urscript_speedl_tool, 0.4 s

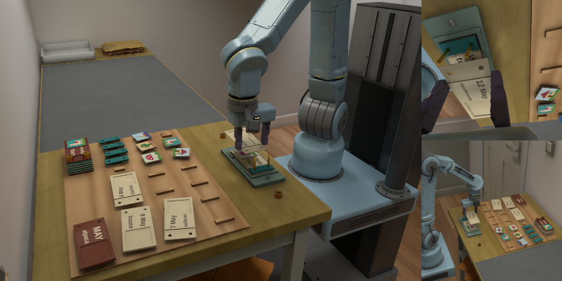R 67 382 735, -1 100 0, -93 -1 -37, 57. Camera 1247, 0 45 89, 100 1 0

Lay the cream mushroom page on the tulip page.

speedl(in_tool([-0.002, -0.032, 0.002, -0.01, 0.00, -0.01]), a=5)
rq_move(68)
